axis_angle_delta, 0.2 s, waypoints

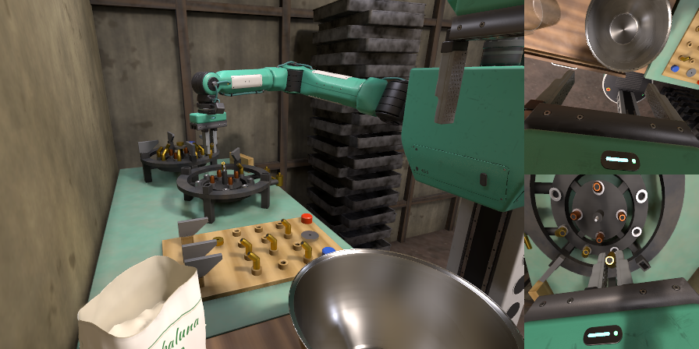R 601 -507 181, 0 0 -100, 94 33 0, 14. L 507 277 377, 0 0 -100, 0 -100 0, 110. Base. Camera 828 445 420, -38 -87 -32, -92 40 0

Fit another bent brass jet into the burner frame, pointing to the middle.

right position: 0.8 -2.2 -2.5; rotation: 0.01 0.01 1.00 8.8; gripper: 0.0
left position: 0.0 0.0 0.0
base: 0.0 0.0 0.0
